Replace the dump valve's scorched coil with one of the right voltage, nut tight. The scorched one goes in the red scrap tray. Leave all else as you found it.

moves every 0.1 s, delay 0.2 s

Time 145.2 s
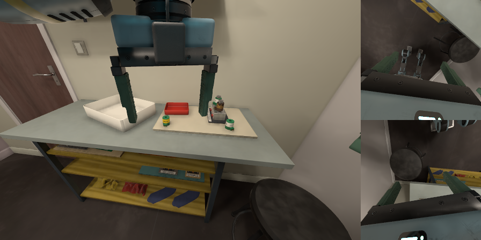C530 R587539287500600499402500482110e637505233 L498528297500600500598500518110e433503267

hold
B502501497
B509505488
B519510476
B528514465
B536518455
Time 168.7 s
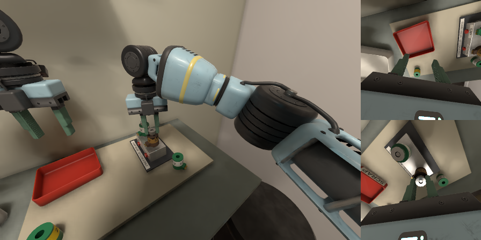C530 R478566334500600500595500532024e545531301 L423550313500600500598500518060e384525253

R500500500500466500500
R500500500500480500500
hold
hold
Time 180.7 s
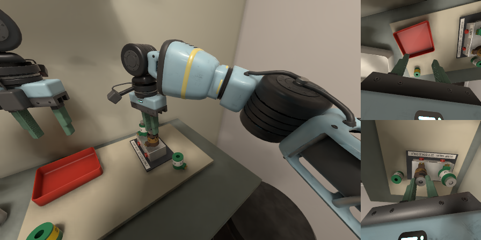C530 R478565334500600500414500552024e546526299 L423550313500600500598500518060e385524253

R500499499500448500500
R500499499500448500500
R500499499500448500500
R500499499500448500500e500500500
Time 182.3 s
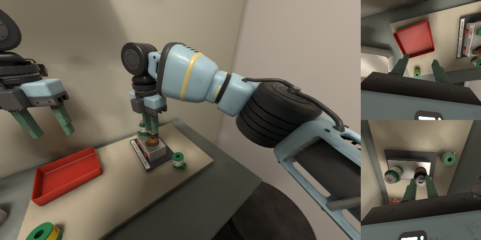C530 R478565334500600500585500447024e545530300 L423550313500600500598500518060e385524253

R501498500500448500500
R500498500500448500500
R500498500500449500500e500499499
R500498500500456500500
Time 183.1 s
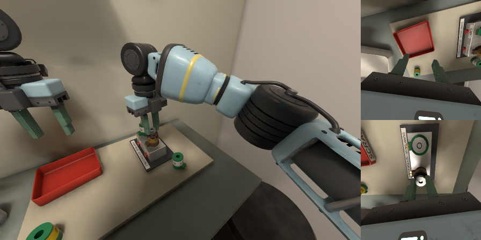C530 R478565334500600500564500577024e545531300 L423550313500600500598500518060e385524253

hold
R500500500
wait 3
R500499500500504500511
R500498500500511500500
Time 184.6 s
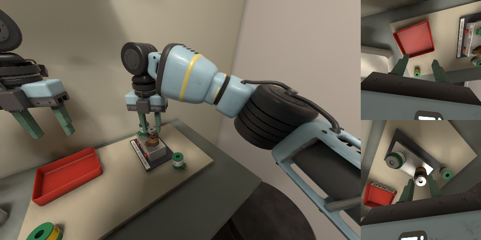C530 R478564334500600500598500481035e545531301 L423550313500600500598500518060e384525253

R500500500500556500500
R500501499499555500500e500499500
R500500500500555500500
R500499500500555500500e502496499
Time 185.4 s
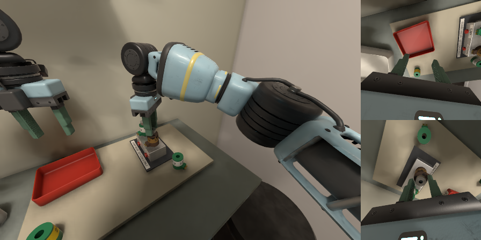C530 R478565334500600500472500404035e545529300 L423550313500600500598500518060e384524253

R500500500500555500500
R500501500500556500500e501497499
R500501500500556500500
R500500500500555500500
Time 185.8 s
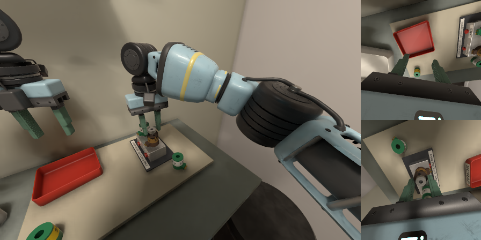C530 R478565334500600500410500456035e545529300 L423550313500600500598500518060e384524253

R500500500500555500500e500497499
R500500500500555500500
R500500500500555501500
R500500500500555501500e503495499
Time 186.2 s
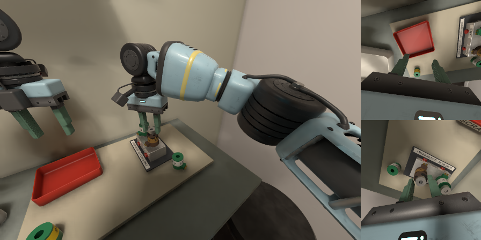C530 R478565334501600500407500537035e545528300 L423550313500600500598500518060e385524253

R500500500500556500500
R500499499500554500500
R500501499500547500500
R500500500500537500500
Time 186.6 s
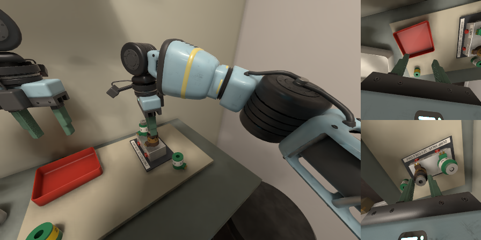C530 R478565334500600500465500594035e546526299 L423550313500600500598500518060e385524253

R500500500500524500500
R500500500500512500483
R500500500500501500500
R500500500500491500500
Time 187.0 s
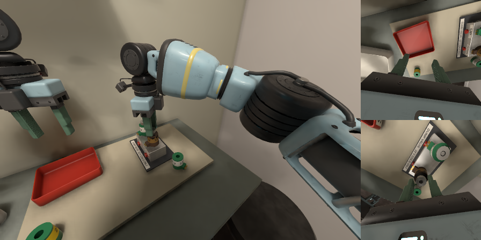C530 R478565334500600500512500599035e546526299 L423550313500600500598500518060e385524253

R500500500500473500500e500500500
R500500500500456500500
R500500500500449500500
R500500500500448500490e499502501
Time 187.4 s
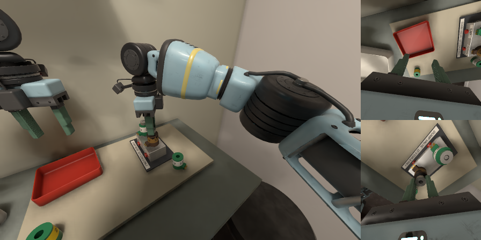C530 R478565334500600500485500599025e546526299 L423550313500600500598500518060e385524253

R500500500500448500500
R500500500500448500500
R500500500500448500500e500500500
R500499500500448500500
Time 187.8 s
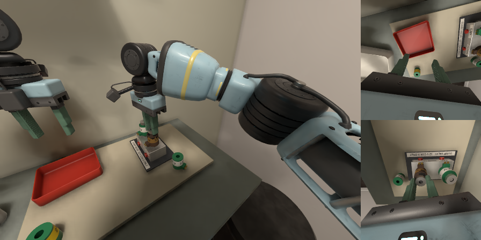C530 R478565334500600500414500552025e546528300 L423550313500600500598500518060e385524253

R500499500500448500500
R500500500500448500500
R500500500500448500500e499499500
R500500500500448500500
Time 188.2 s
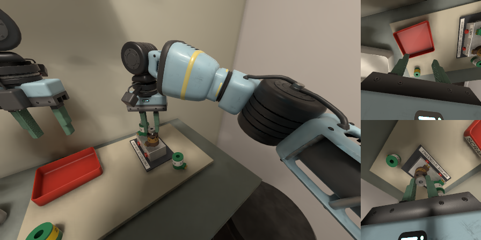C530 R478564334500600500401500486025e546528300 L423550313500600500598500518060e385524253

R500499500500448500500
R500500500500449500500
R500500500500448500500
R500500500500448500500e501499499
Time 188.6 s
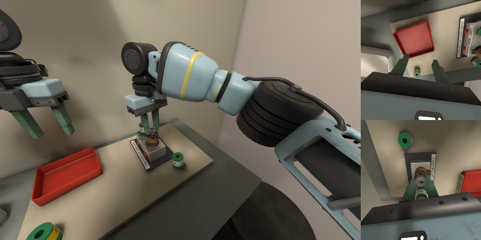C530 R478564334500600500440500420025e545529300 L423550313500600500598500518060e385524253

R500499500501448500500
R500499500501448500500
R500500500500448500500
R500500500500448500500
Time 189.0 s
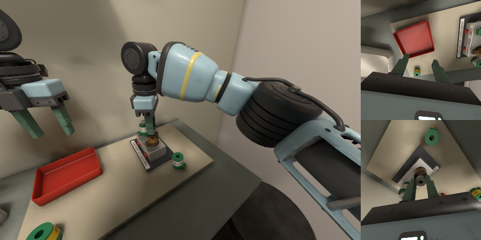C530 R478564334500600500514500401025e545529300 L423550313500600500598500518060e385524253

R500500500500448500500e499499500
R500499500500448500500
R500499500500448500500
R500500500500448500500
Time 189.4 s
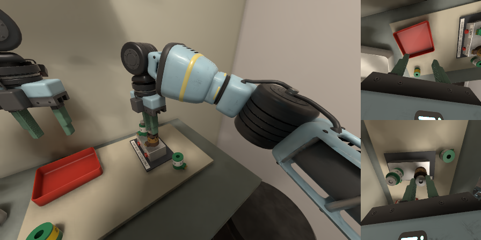C530 R478564334500600500580500439025e545530300 L423550313500600500598500518060e385524253

R500500500500448500500e499499500
R500500500500448500500
R500499500500448500500
R500500500500449500500
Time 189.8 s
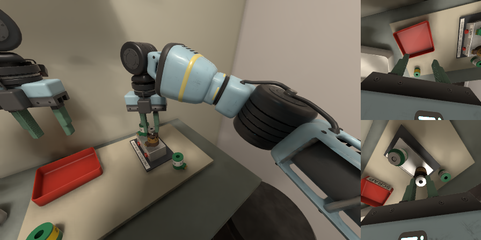C530 R478564334500600500599500513025e544531300 L423550313500600500598500518060e385525253

R500500500500456500500e500499500
R501499500500466500500
R501499500500481500500
R500500500500493500500
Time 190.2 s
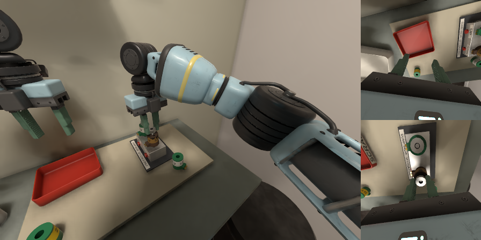C530 R478564334501600500567500574025e544531300 L423550313500600500598500518060e384525253

hold
hold
R500492500
R502483500 L501500500
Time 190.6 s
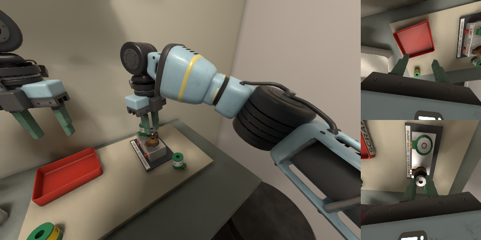C530 R478564334501600500558500581025e544531301 L423550313500600500598500518060e384525253

R509474500500501500500e505479495 L507500502500503500500
R520471500500503500500e516476497 L517500506500506500500
R536478502500505501500e535486504 L530500512500511500500
R548491503500506501500e549494507 L541500516500515500500e525491520
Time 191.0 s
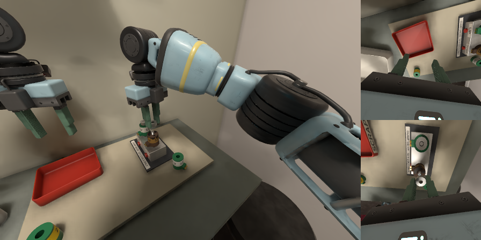C530 R481556334501600500559499580025e545526299 L425550313500600500599500515060e385524253

R554498504499507500500e554495505 L547500519500517500500e532486520
R553499503499507500500e552497502 L549500519501518500500e537489523
R552500502500507500500e549502499 L550500519501519500500e539496525
R552500502500507499500e547504497 L550500519500519500500e544498524
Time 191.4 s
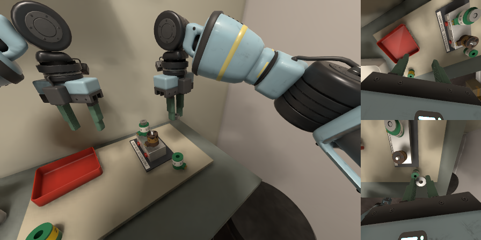C530 R504552335500600500568500573025e569522301 L446550321500600500599500489060e400520264

R553500503499507500500e544505495 L550501520500519500500e546498521
R553499503499507500500e543505492 L549501519501518500500
R552500503500507500500e541505490 L544503517501517500500
R551500503500506499500e539504487 L537507514500516500500
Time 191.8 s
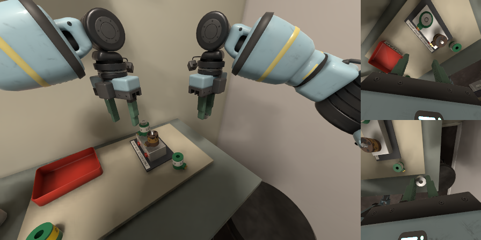C530 R525552336500600500574500567025e585523300 L465550329500600500593500464060e415519272

R549499503500506499500 L523511509500513499500
R545499502500506500500 L509513504500509499500
R533499501500505500500 L501508501
R522500501 L500503500
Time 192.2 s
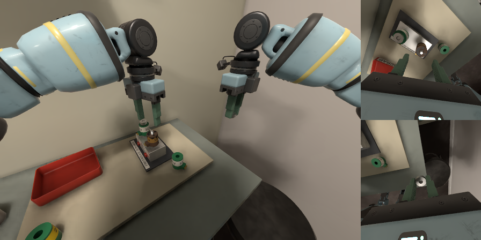C530 R547551337500600500581500559025e601525294 L478553333500600500584499445060e431520277

R511500501500501499500
hold
hold
hold
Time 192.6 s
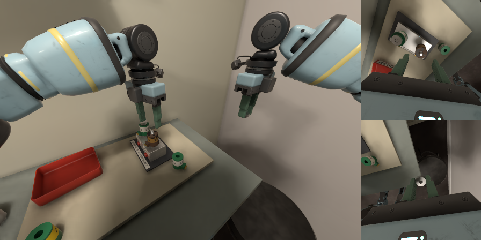C530 R555551338500600500583500556025e609527291 L479555334501600500583499444060e431522277

hold
L500507501
L501515501
L501523501
L501526501
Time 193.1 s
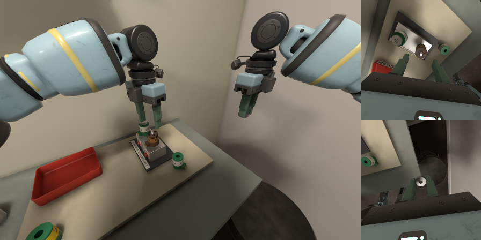C530 R555551338501600500583500556025e608527292 L479556334501600500583499444060e431522277

L501525501
L501521500
L500513499
L499507500
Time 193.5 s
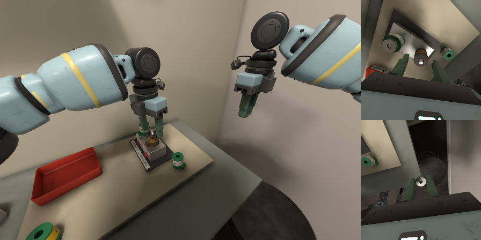C530 R555551338501600500583500556025e608527291 L479566334501600499583499444060e428528279

L500502500
Le499496498
L500500500500500500470
hold
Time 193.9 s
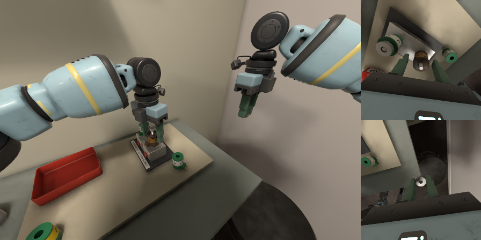C530 R555551338501600500583500556025e608527292 L479570334501600500583499444060e427530279

L500500500
hold
hold
hold
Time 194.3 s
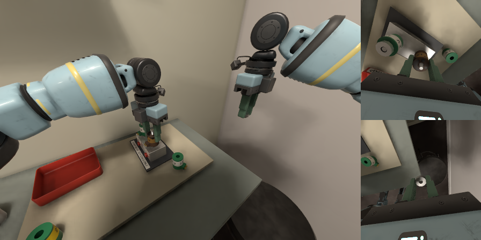C530 R555551338501600500583500556025e608527292 L479570334501600500583499444035e427529279

L500500500500500500493
L500500500500500500504
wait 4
L500491500500498500500
L500481500500496500500
L500467500501492500500
L499458500501489501500
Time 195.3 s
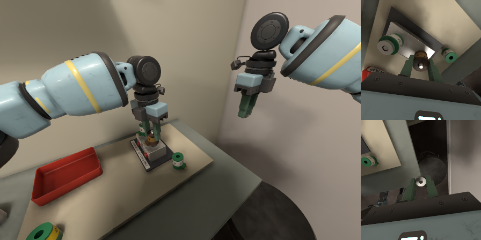C530 R555551338501600500583500556025e609527291 L479568334501600499584499445035e428529279

L491456497500486501500
L480463494500484500500
L465481489500484500500e470488488
L455501485500486500500e453498486
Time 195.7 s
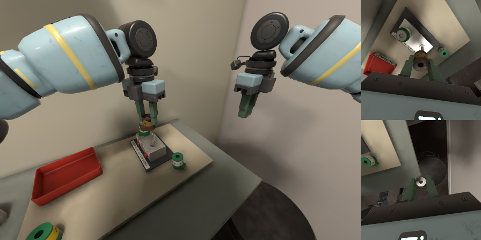C530 R555551338500600500583500556025e608527292 L476551333500600500592500461035e431521277

L450510484499486500500e449505484
L450512484499486500500e451508481
L450512483500487500500e454509480
L450512483500487500500e456510477
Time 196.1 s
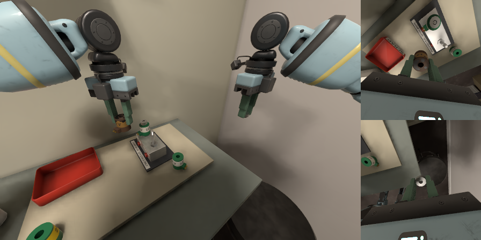C530 R555551338500600500583500556025e609527291 L457551327500600500599500483035e414519271

L450511483499486500500e461509476
L451512484499486500500e464509474
L452513484500487500500e467510474
L453516485500486500500e469512473
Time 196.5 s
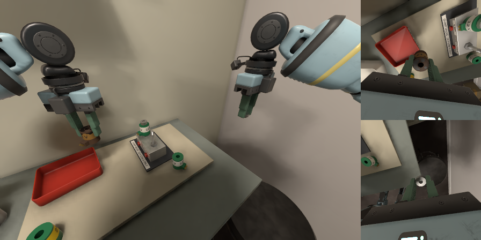C530 R555551338500600500583500556025e609527292 L433557319500600500600500506035e390525259

L462527488500485500500e475515478
L474538491500485501500
L488541495499487501500
L497537498500490500500
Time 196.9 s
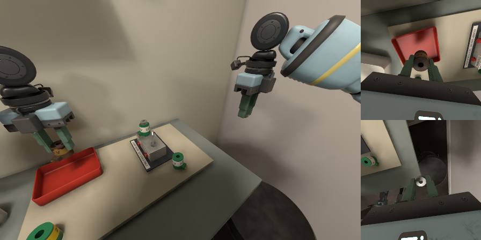C530 R555551338501600500583500556025e609527292 L417567314501600500597499525035e381529250

L500526500500494500500
L500516500500497500500
L501510500
L500509500
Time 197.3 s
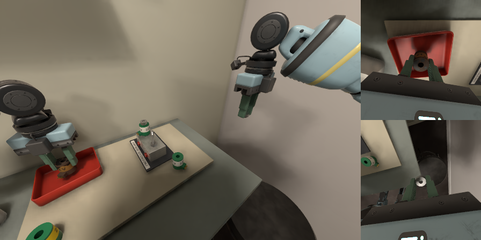C530 R555551338501600500583500556025e609527292 L415581314500600500593500538035e377536248

L500505500
hold
hold
L500500500500500500521
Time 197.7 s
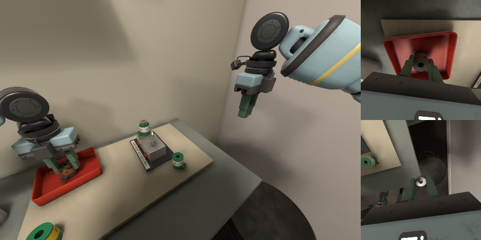C530 R555551338501600500583500556025e608527292 L415584314500600500593500538035e376538248

hold
hold
hold
hold
hold
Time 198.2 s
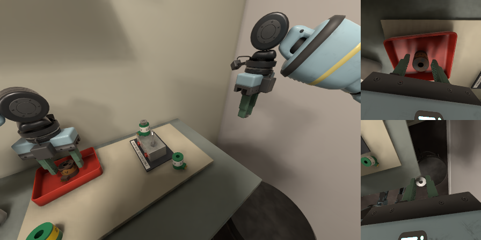C530 R555551338501600500583500556025e608527292 L415584314500600500592500538056e376538248

L500496500500499500500
L500488500500497500500e502491500
L500476500500494500500
L500464500500492500500
L504455501500490500500
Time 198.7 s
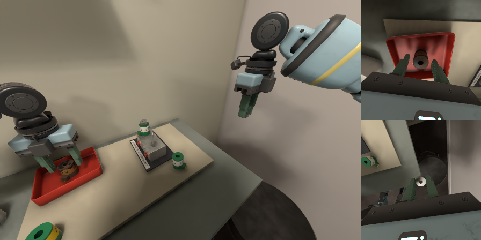C530 R555551338501600500583500556025e608527291 L415580314500600500591500541056e377536247

L510452501500487500500
L522458503500486500500e517477512
L536470504500486500500e522477516
L546483505500486501506
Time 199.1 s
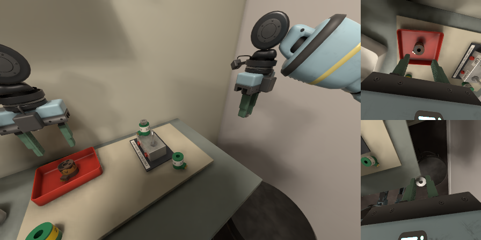C530 R555551338501600500583500556025e608527292 L420559314500600500581500558056e382526251

L551494505500487500500
L552499506500488500500
L552500506500488500500e531490521
L553500505500488500500e532490519
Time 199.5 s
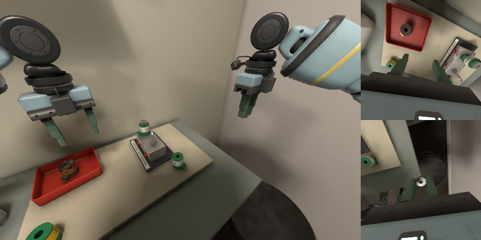C530 R555551338501600500583500556025e608527292 L438555316500600500570500571062e390521257

L553500505500489500500e535492519
L553501506500489500500e537494518
L552500506501488499500e538495517
L553499505501488499500e540494514
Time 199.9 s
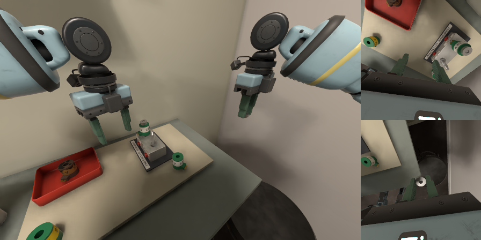C530 R555551338501600500583500556025e608527292 L461555318499600500556501583062e405518266

L552500505500489500500e544495513
L552502505500489500500e545497511
L552505505501488500500e546499509
L543515505501487500500e537505508
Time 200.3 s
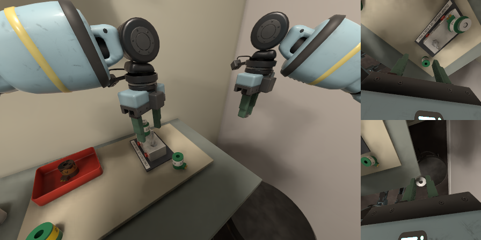C530 R555551338501600500583500556025e608527292 L485555320500600500541500591062e423515273

L527529503500487500500e520511507
L512534502500490499500
L503528500500493499500
L500516500
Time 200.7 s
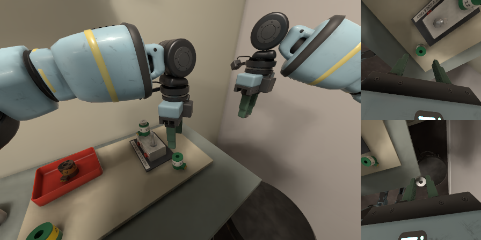C530 R555551338500600500583500556025e608527292 L500564322499600500523500597062e438517276

L500507500500499500500
L500501500
hold
hold
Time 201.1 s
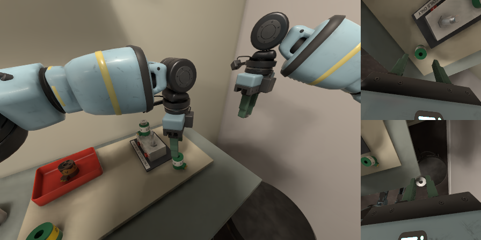C530 R555551338501600500583500556025e608527292 L501570322500600500518500598062e438521278

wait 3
L500507500
L500515500
L501522499
L501525499
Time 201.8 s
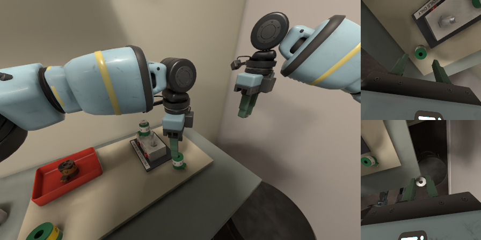C530 R555551338501600500583500556025e608527292 L501571322500600500518500598062e438521278

L500524500
L500520500
L500513500e500503501
L500508499
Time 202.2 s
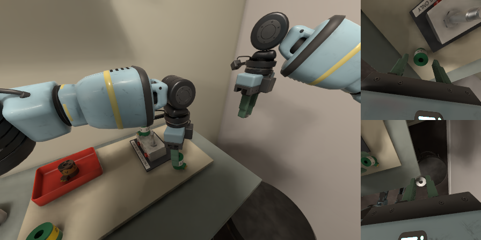C530 R555551338501600500583500556025e608527292 L501581322500600500518500598062e436526279

hold
hold
L500500500501500500468
hold
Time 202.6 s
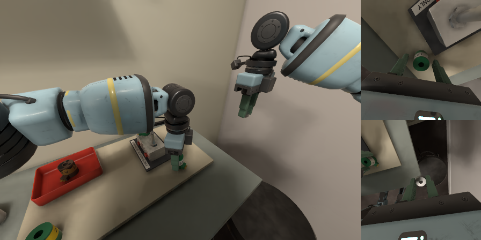C530 R555551338501600500583500556025e608527292 L501585322500600500518500598062e436527280

hold
hold
hold
hold
